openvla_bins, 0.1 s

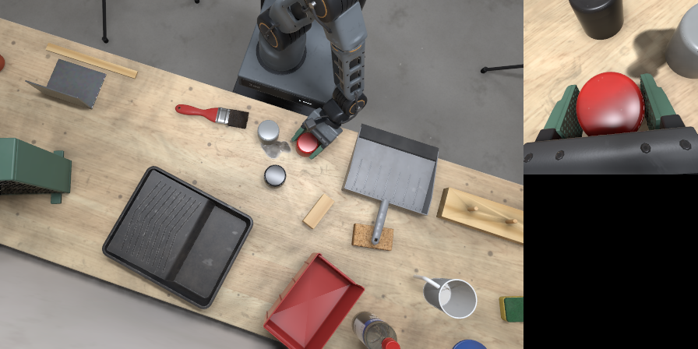R 129 -85 1167, -57 64 51, -69 -71 12, 63. Camera 1173, 0 -16 -99

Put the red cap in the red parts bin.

128 128 128 128 128 128 160
